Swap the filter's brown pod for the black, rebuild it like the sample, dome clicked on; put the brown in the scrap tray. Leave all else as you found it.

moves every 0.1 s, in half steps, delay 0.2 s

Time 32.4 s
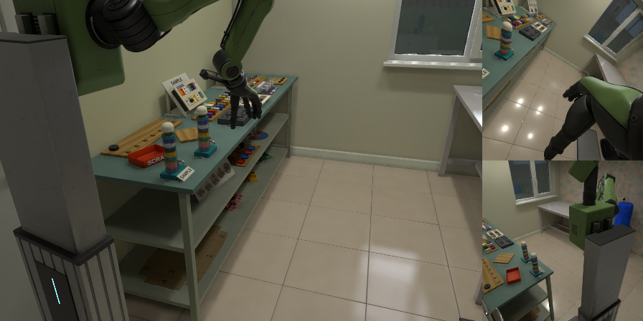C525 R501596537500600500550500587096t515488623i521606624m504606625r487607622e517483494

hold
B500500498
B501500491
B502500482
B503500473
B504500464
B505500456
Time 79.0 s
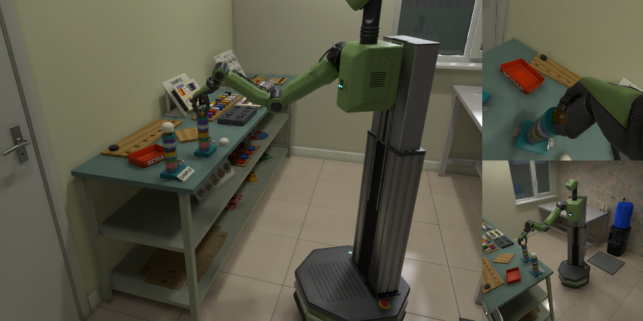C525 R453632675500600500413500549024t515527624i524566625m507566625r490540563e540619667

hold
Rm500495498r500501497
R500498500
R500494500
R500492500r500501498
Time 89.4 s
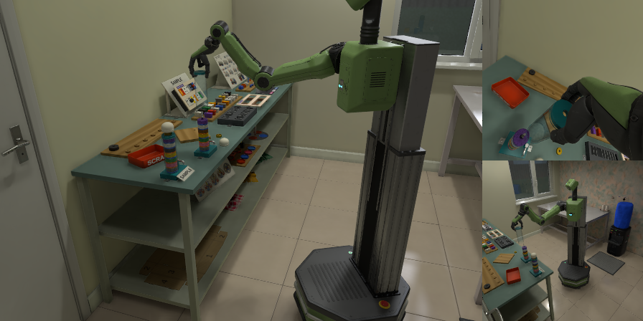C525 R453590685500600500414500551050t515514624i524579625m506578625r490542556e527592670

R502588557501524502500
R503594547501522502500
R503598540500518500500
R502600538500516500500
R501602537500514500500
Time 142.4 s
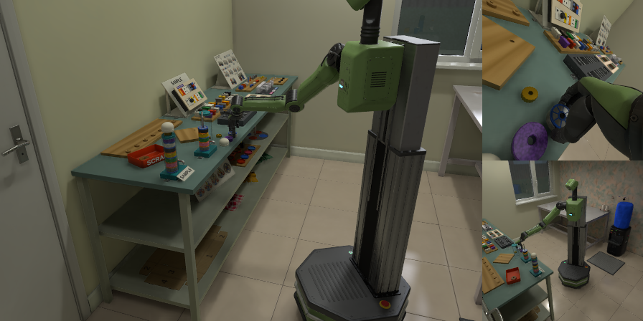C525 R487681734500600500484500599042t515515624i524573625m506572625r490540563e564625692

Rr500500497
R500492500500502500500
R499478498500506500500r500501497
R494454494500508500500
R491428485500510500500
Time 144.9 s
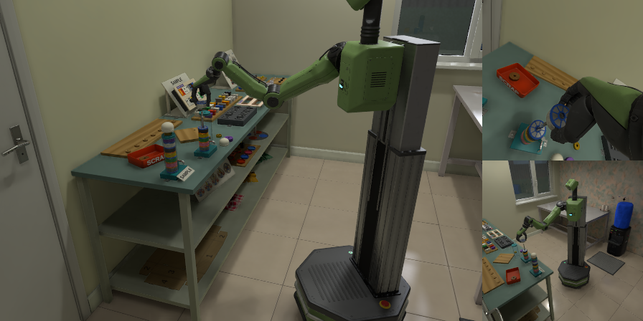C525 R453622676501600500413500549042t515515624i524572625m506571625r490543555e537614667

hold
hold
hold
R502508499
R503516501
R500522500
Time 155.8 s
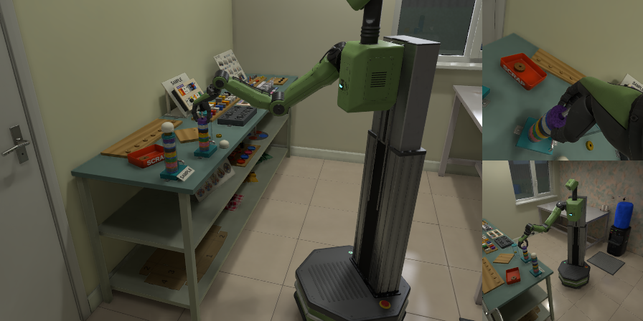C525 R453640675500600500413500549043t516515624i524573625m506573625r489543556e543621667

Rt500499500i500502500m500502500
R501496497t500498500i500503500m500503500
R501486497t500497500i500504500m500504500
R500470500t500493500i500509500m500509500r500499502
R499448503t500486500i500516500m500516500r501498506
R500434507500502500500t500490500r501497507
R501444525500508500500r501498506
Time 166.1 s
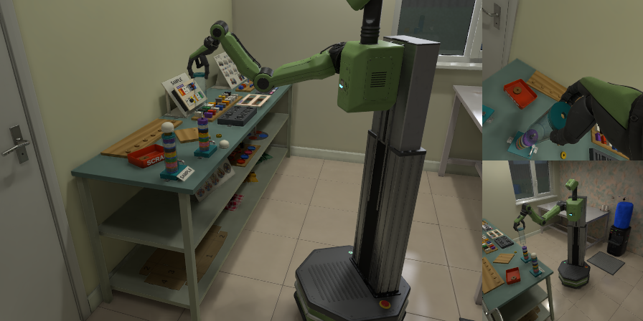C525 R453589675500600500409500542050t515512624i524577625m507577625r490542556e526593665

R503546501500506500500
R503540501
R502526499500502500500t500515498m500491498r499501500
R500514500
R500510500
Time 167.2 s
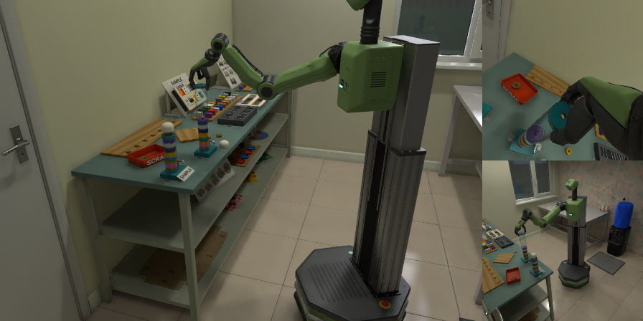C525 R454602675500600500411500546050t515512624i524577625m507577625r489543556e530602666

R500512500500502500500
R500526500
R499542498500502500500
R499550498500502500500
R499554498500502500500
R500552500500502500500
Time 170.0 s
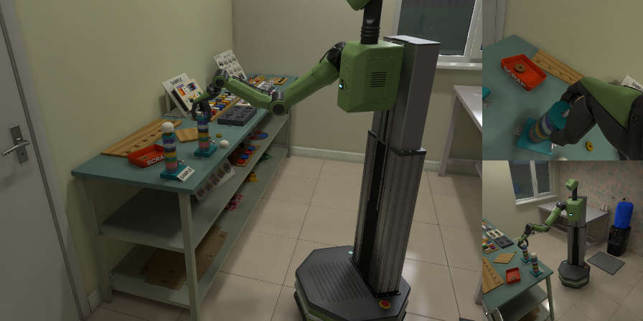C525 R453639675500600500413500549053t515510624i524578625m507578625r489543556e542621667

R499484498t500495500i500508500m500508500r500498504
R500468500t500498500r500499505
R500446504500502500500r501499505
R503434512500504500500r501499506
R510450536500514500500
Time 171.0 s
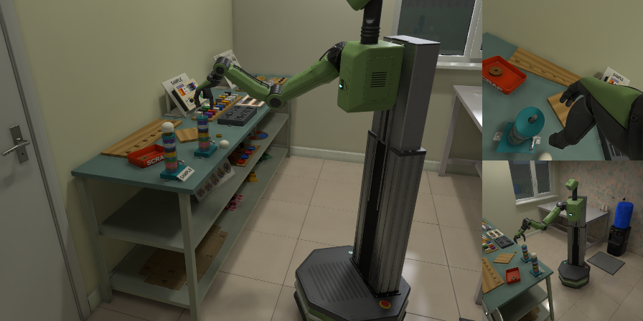C525 R457630691500600500426500567066t515506624i524587625m507587625r490540566e541615676

R522568580500528500500
R520572576500526500500
R521576574500522500500
R520576572500520500500
R519576570501518502500
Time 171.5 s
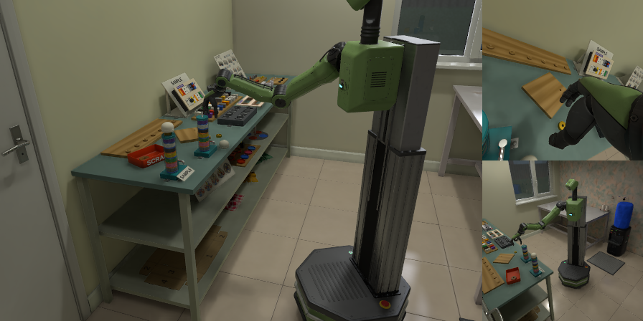C525 R463648713500600500444500583066t515506624i524587625m507587625r490540566e548618684

R521576569501514502500
R520576565502510499500
R517572560500506500500
R512556539501500502500
R506538517
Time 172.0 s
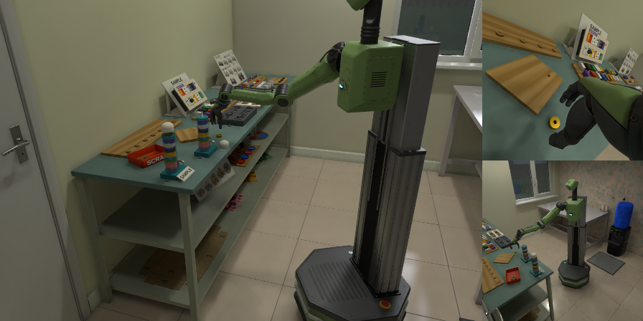C525 R467667729501600500454500589066t515506624i524587625m507587625r490540566e551617687

R502520503
R500506500500498500500
hold
hold
R502512499500498500500t500505500i500495500m500496500
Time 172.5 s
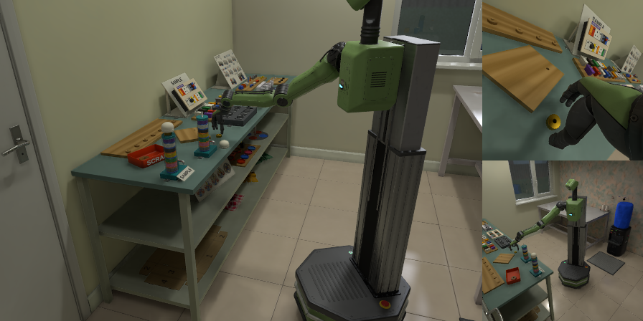C525 R468674733500600500453500588066t515506624i524587625m507587625r490540566e550617687

R502526499500494500500t500506500i500494500m500495500
R500532500500492500500m500495500
R500530500500494500500t500505500i500495500m500495500
R499518498500496500500t500504500i500495500m500495500
Rt500504500i500495500m500495500
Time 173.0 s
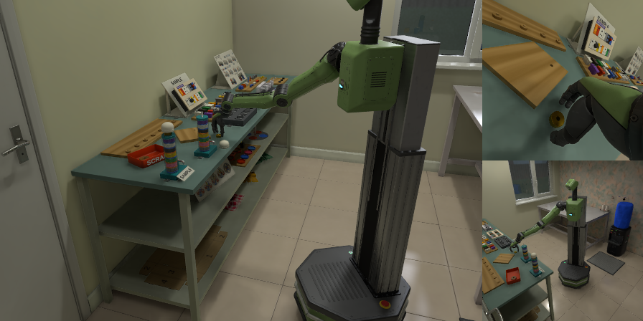C525 R468679733500600500450500586056t515512624i524582625m507582625r490540566e550617687

Rt500504500i500495500m500495500
R502500499t500504500i500495500m500495500
Rt500504500i500495500m500495500
Rt500504500i500495500m500495500
Rt500504500i500495500m500495500
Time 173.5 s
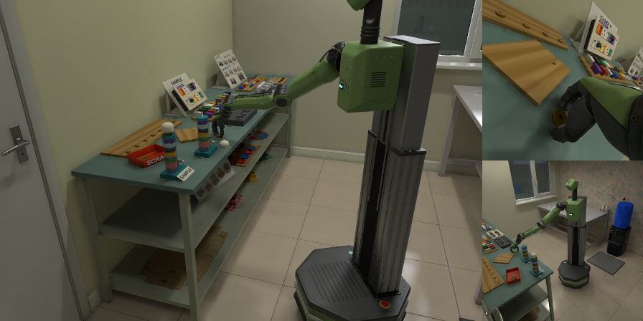C525 R468681733500600500449500586042t515518624i524574625m506575625r490540566e549617686

Rt500504500i500495500m500495500
Rt500504500i500495500m500495500
Rt500504500i500495500m500495500
Rt500504500i500495500m500495500
Rt500501500i499500500m500495500
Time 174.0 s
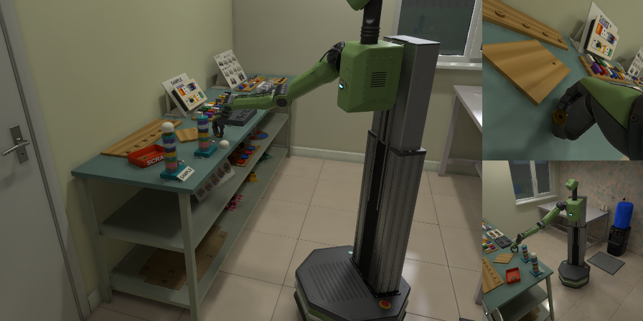C525 R468681733500600500449500586028t515523624i524566625m506566625r490540566e549617686

Rt500501500i499499500m500499500
Rt500506499i499497499m500499499
Rt501511498i500494499m500497498r500500497
Rt501509498i500496499
Rt501509498i500495499m500496499r500500497
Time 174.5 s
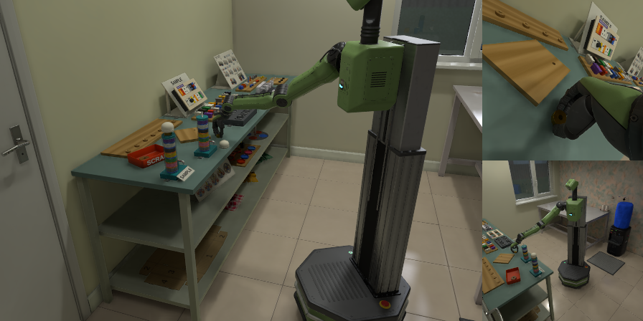C525 R468681733500600500449500586026t515524624i523565626m507564625r490540566e549617686

Rr500500497
R500498500t501509498
R500486500500504500500m499495498r500500497
R499466498500506500500t501510498i499494498r500501497
R498438492500510500500
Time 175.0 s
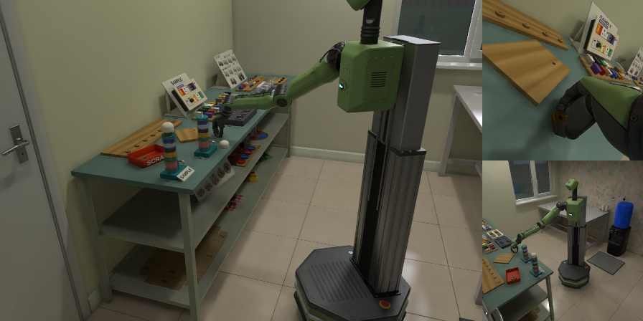C525 R468681733500600500449500586024t515525624i524564626m507564626r490540561e549617686

R495414484500512500500r500501497
R492402472500508500500t501511497r500501498
R490406457500502500500t501512497i499494498m500495498
R486414441500492500500r500501499
R483422429499484498500
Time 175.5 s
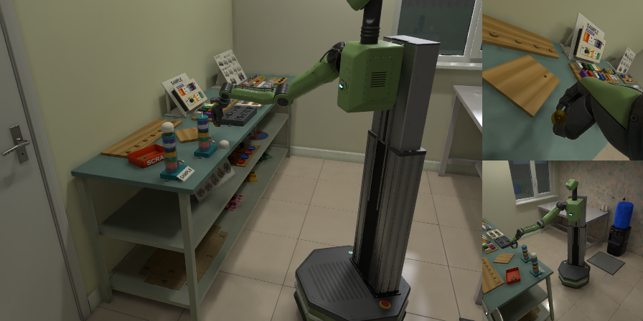C525 R467661728500600500456500590024t515525624i524564625m506564625r490542557e551617688

R479430419499478498500
R477438416500476500500
R476442414500472500500
R476440414500470500500
R475440412500470500500
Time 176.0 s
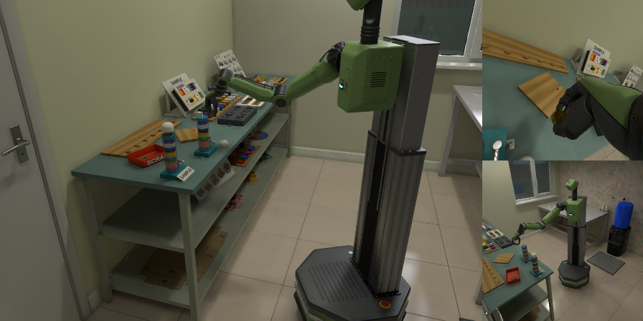C525 R462642708500600500441500581024t515525624i524564625m506564625r490543556e548617684

R475440412500470500500
R478440413499468498500
R477442416499468498500
R480454428500472500500
R485474444500480500500
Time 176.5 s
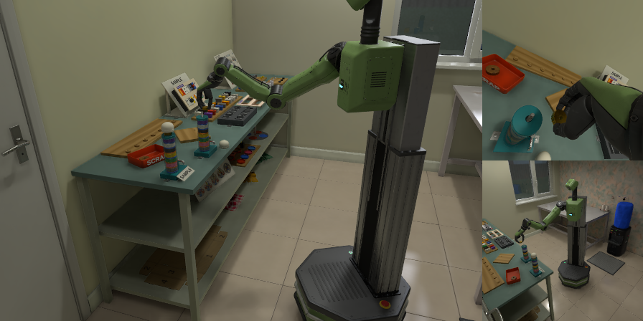C525 R456626686500600500420500560024t515525624i524564625m506564625r490543556e541615674

R490500464498488501500
R496518481
R498518492500498500500
R499506498
hold
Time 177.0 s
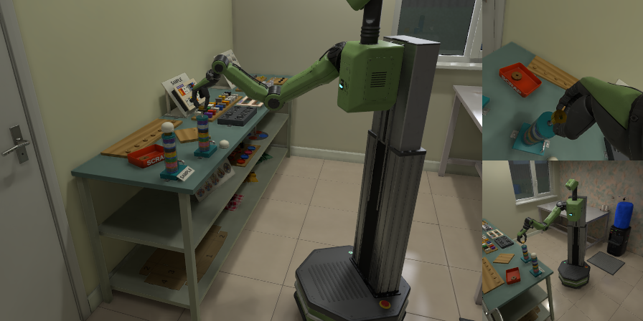C525 R453624675500600500413500550024t515525624i524564625m506564625r490543556e537615667

hold
R502506499
R502514499
R499516498
R499512498
R500506500
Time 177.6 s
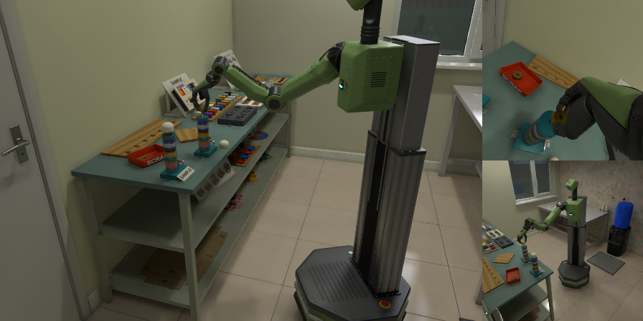C525 R453626675500600500413500549024t515525624i524564625m506564625r490543556e538616667

hold
hold
hold
R500508500
R500516500
R502520499
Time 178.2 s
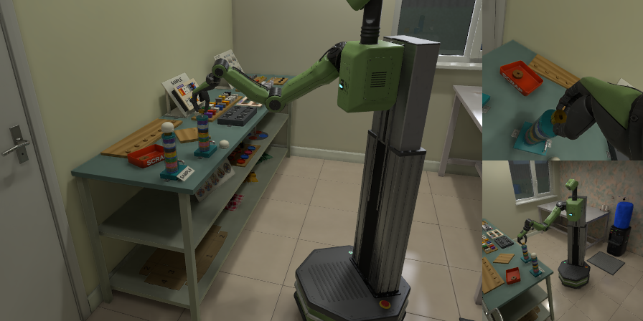C525 R453628675500600500413500549024t515525624i524564625m506564625r490543556e539616667

R501516497
R501510497
hold
hold
Rt500509499i499495499m500496499
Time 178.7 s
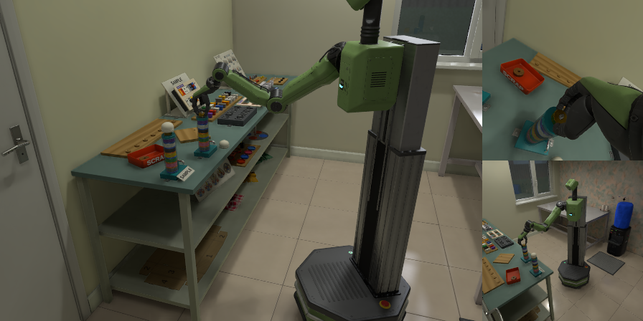C525 R453632675500600500413500549024t515525624i524564625m506564625r490543556e540618667

R500498500t500503500i499498500m500499500
Rt500499500i500501500m500501500
R504498502500502500500t500498500i500502500m500502500
R522500510500508500500t500497500i500503500m500503500
R541502522500514500500t500496500i500504500m500504500
R533502539500518500500i499505499m500507500r500498504
R510500548500518500500m500506500r500497506
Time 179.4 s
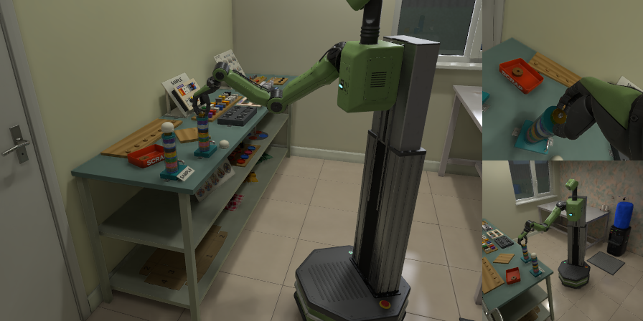C525 R455632676500600500414500551030t515523624i525570626m506566625r490543556e541619668

R475498524500504500500r500497507
R452500489499486498500i499500500r500499506
R442500451500474500500i500499500
R448500429500468500500r500501503
R472498421501472502500
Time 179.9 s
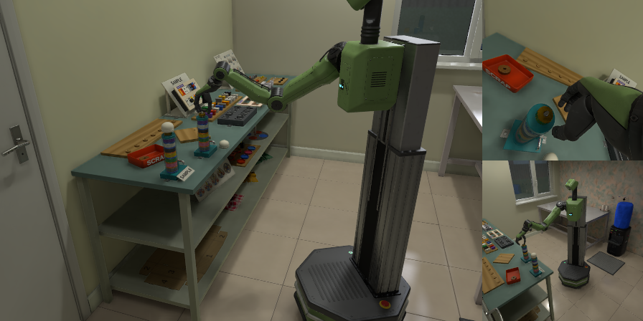C525 R454632682500600500417500556039t515520624i524575625m506573626r490539563e540617670

R498498431501480502500t511511500
R532504467500496500500
R555500507498512501500t501502500
R562498549498526501500t499500500
R550500572500532500500
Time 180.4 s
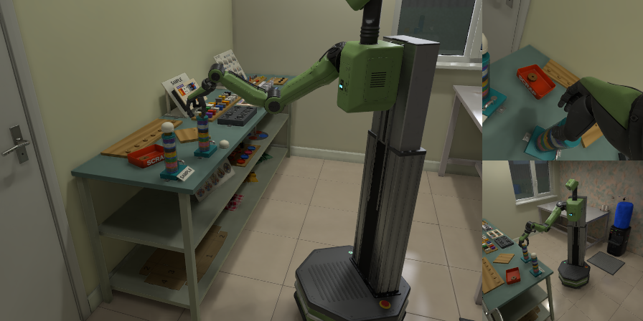C525 R450632666500600500408500539038t516520624i524574625m506573626r490540566e538618662

R528504581501532497500m498490498
R506504573501522497500i497492500m499492498
R471496538500504500500m500498499
R445498493500486500500m500501500
R438500451500474500500m500501500
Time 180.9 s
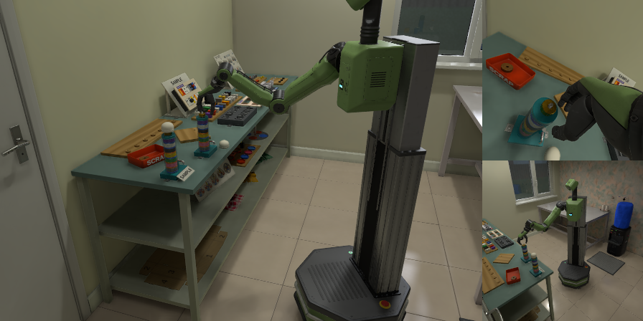C525 R459632682500600500419500559039t515520624i524574625m506573625r490540566e543620672

R451502427500468500500
R478498420499472503500
R500498426499482503500t516511501
R529504464500496500500
R554502505500510500500t501502500
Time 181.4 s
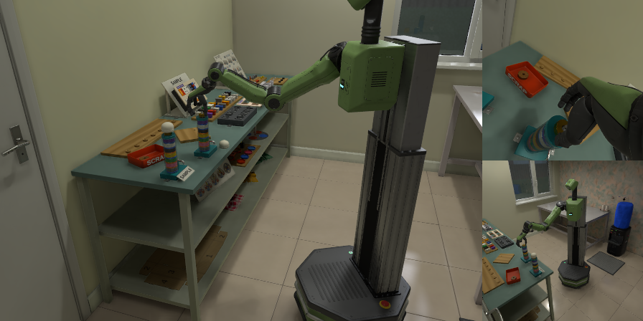C525 R448632669500600500408500540042t513517624i524573626m506574625r490540566e537616662

R561498552500526500500
R551498574500534500500t498499500
R528504581501532497500i500501500m498490499
R505504571501524497500i498492499m499492499
R471496538500504500500i499496499m500498500
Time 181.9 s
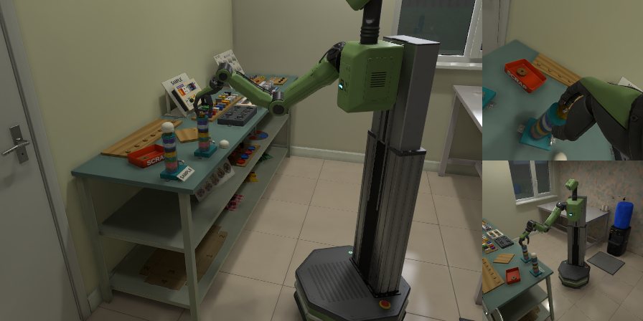C525 R457632674499600500414499551045t516521624i526581626m507580626r490540566e543621668

R445498493500486500500m500501500
R438502451500474500500
R451500427500468500500i500501500
R478498420501472502500t508503501
R500498426499480503500t517511501
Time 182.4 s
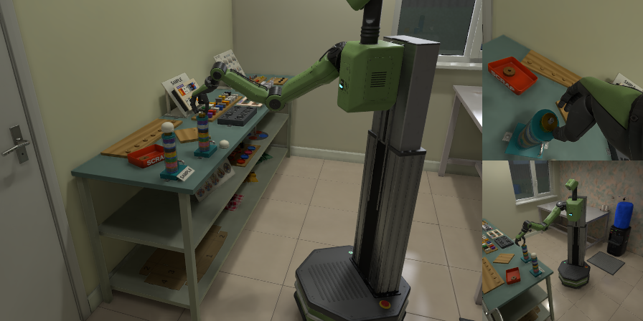C525 R450632680501600500414501551041t507517624i523573625m506574625r490540566e538615668

R528504462500496500500t508508500
R554502505498512501500t501502500
R561500552500526500500t498499500
R551498574500532500500
R528502581501532497500m498490498
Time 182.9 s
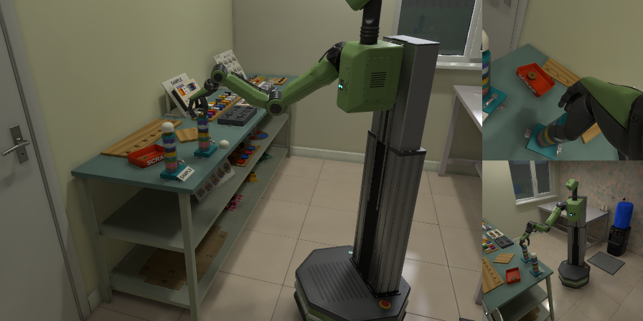C525 R453632667500600500409500542038t517521624i523574625m506574625r490540566e540620663

R504502572501524497500i498491500m499491499
R470496536500504500500m500498500
R446500495500486500500i500499500
R439502453500474500500
R451500427500470500500m500501500
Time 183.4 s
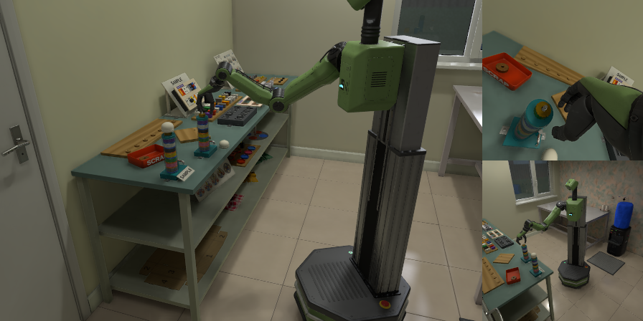C525 R457632683500600500419500559038t515520624i524573626m506572625r490540566e542618672

R477498418499472503500
R500498426499480503500t516511501
R531502463500496500500
R555500506500510500500t501502500
R561500552500526500500
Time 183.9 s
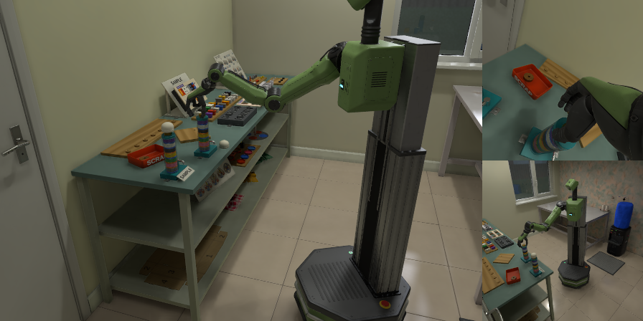C525 R448632667500600500408500539041t514518624i524574625m506574625r490540566e537616662

R551500574500534500500
R528504581501532497500m498490498
R504502572501524497500i497491499m499492498
R470496536500504500500m500498500
R445500493500486500500i500499500m500501500
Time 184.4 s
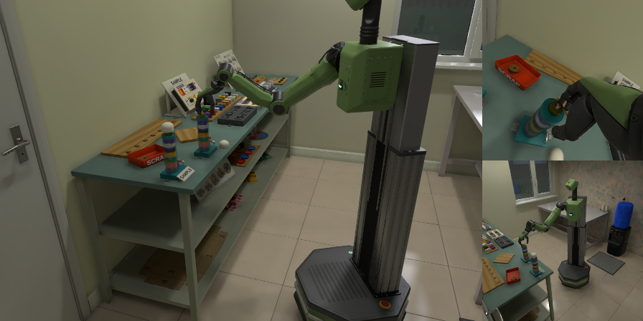C525 R459633680500600500418500558039t516520624i524575625m506574625r490540566e543620672

R438502451500474500500
R450500432500470500500m500501500
R470498446501480502500
R482496471499492503500t517511501
R490500492t511515500
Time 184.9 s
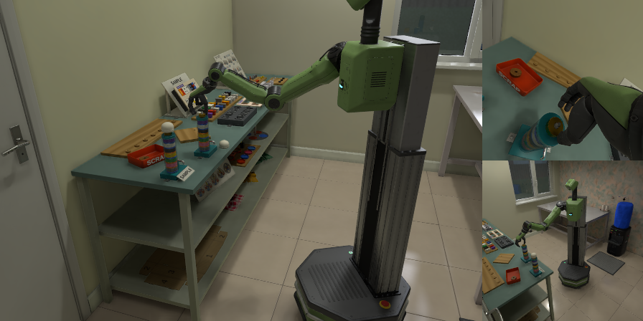C525 R448633675501600500410501544051t504508624i524573625m506574625r490540566e536614664

hold
R504500507t499501500
Rt497498500
R504500484500496500500
R509500457500490500500t497497500
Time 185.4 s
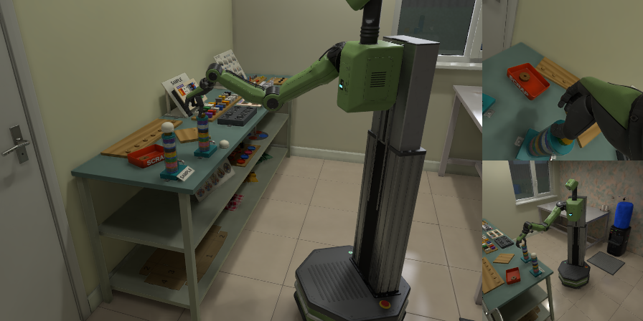C525 R446633673500600500410500543036t519523624i524573625m506574625r490540566e536614664

R528500457
R550500486500504500500t499499500
R559500528500518500500
R554500563500530500500
R538502580501534497500m499495499
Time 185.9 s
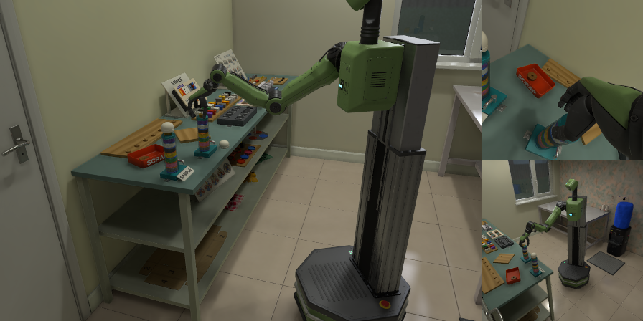C525 R452632667500600500409500540039t515520624i524573625m506574625r490540566e539619663

R518504580500528496500m498488498
R488500554i498492499m500496499
R455498515500496500500i499498500m500499500
R440500473500480500500i500500501m500501500
R442500439501470502500i500501500
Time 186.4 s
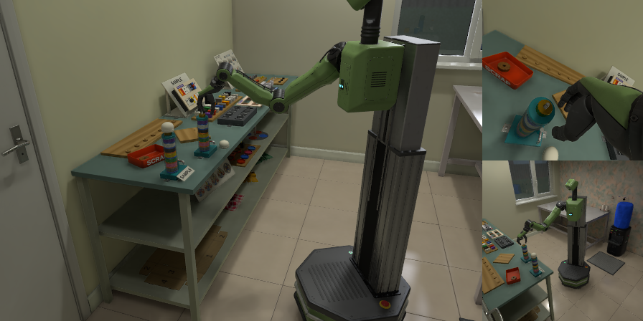C525 R458632683500600500419500559039t515519624i524573625m506573625r490540566e543619672

R465498423501470502500
R489498416499476503500t513507501
R514500442t513513500
R545504485500502500500t503504500
R560500534500518500500
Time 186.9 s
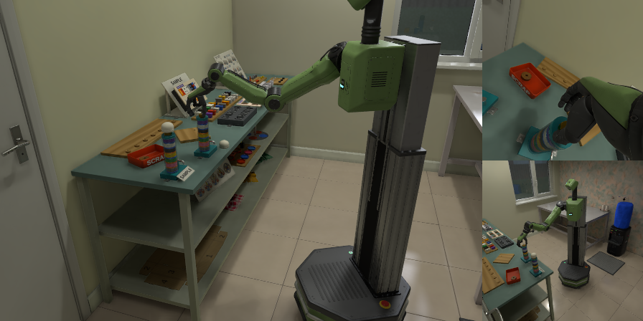C525 R448632667500600500408500539040t514518624i524574625m506574625r490540566e538617662

R558498566500530500500t498499500
R539502577499534498500m499496500
R517504576500528496500t499499500m499489499
R488500554i498492500
R454498516500496500500i500498500m500499500
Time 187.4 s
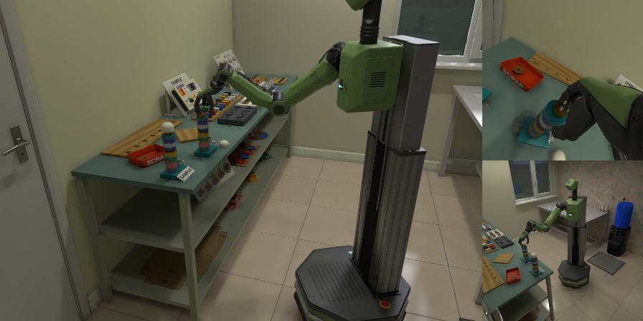C525 R459633678500600500417500556041t516520624i524577625m506575625r490540566e544621672

R440500473500480500500m500501500
R444500438501470502500
R465498423501470502500
R487498417499476503500t513506501
R514500442t513513500
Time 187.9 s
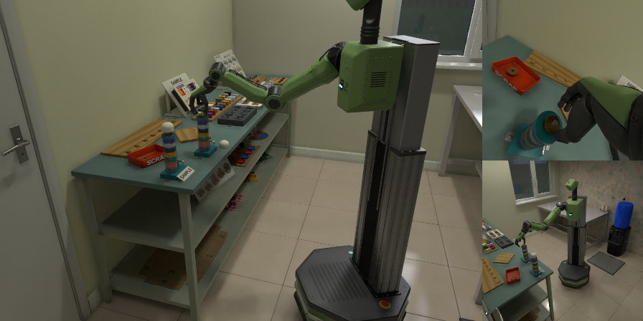C525 R449633676501600500411501546048t502510623i524573625m506574625r490540566e537615664

R544504483500502500500t503504500
R561500531500518500500t499501500
R559498567500530500500t498499500
R540502579499534498500
R517504579500530496500m498489498
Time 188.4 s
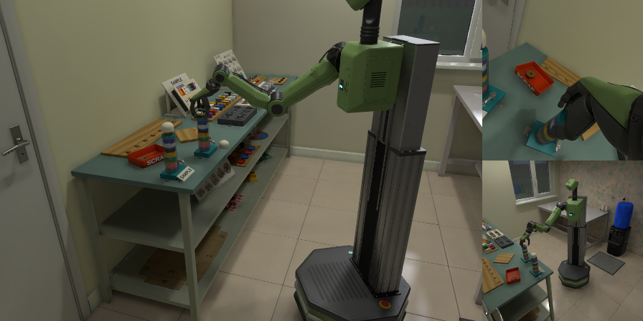C525 R455633668499600500410499544039t517521624i524573625m507577626r490540566e541621664

R488500554499514498500i498492499
R455498515500494500500i499498500m500499500
R440500473500478500500m500501500
R443500436500470500500i500501500
R464500421501470502500
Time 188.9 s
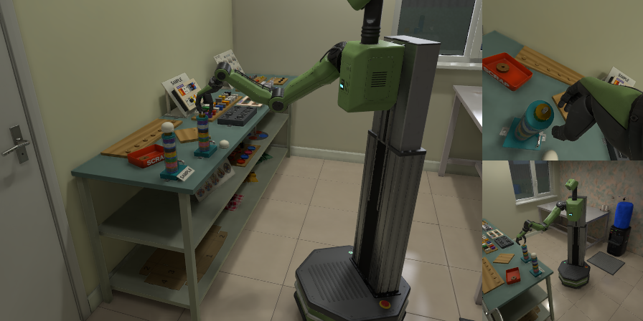C525 R453633682500600500417500556038t516520624i523573625m506573625r490540566e539616669

R489498416499476503500t514505501
R514498438499488503500t518512501
R542504481500504500500t505505500
R559502532500518500500t500501500
R560498569500530500500t497499500
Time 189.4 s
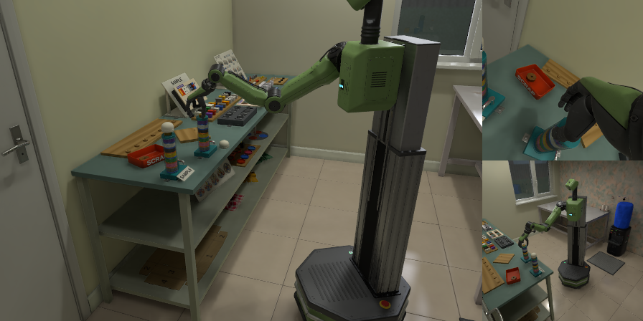C525 R449633666500600500408500538040t516519624i524574625m506574625r490540566e538617661

R540500579499534498500
R519504582501530497500m498488498
R489500560i497491500
R457498518500496500500m500499500
R440500471500480500500i500499500
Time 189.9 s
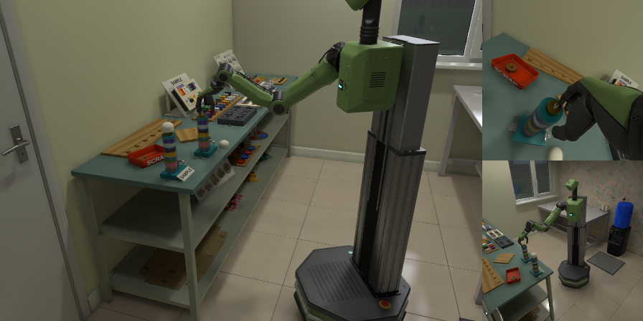C525 R459633680500600500418500558040t515520624i524576625m506575625r490540566e544621672

R442500435502470499500
R464498421500470500500i500501500
R487498417499476503500t514505501i500501500
R513498441499488503500t517512501
R544502483500502500500t505504500
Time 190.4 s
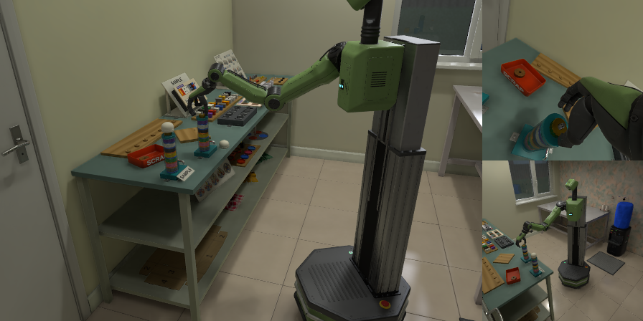C525 R448633671500600500409500542045t508513624i524573625m506573625r490540566e537616662

R561500531500518500500t500501500
R560500569500532500500t497499500
R539502581499534498500
R517504583500530496500m497488498
R491500563i497492499
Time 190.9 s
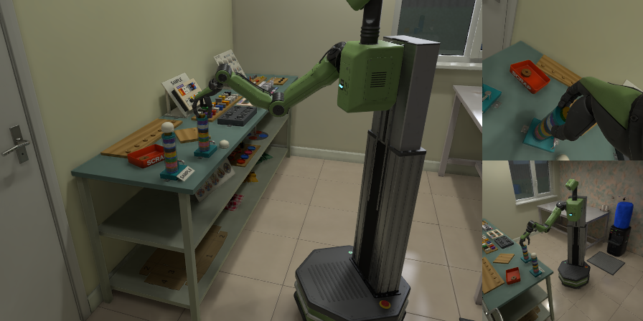C525 R457633671498600500413499548045t516520624i525576626m509584627r490540566e543622667

R458498520500496500500i499497500m500499500
R445500479500482500500i500499500
R457500456500478500500
R479498461501484502500i500501500m500501500
R491498477499492503500t509502501
